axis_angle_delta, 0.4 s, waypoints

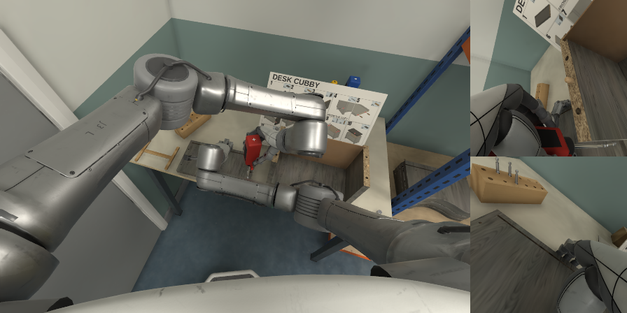R 609 17 806, -2 1 -100, 94 -35 -3, 104, tips 6 -37 116, 25 137 117, 7 136 118, -12 136 115. L 520 -104 986, -9 52 -85, -99 -12 3, 35, tips 14 -22 134, 24 -74 135, 6 -74 135, -11 -75 131. Base. Head -5 56. Camera 126 -7 1574, 56 -5 -83, -9 -100 0

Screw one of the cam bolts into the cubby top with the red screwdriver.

right position: 0.0 0.0 -0.2; rotation: -0.40 -0.91 -0.08 0.6; thumb: -0.1 0.8 0.5; index: 0.0 -0.1 0.1; middle: 0.0 -0.2 0.1; ring: 0.0 -0.1 0.1
left position: 0.0 -0.1 -0.2; rotation: -0.99 -0.10 0.02 0.3; gripper: 2.0; thumb: 0.2 -5.0 -2.1; index: -0.2 2.8 -1.1; middle: 0.0 1.5 -0.6; ring: 0.1 0.7 -0.2
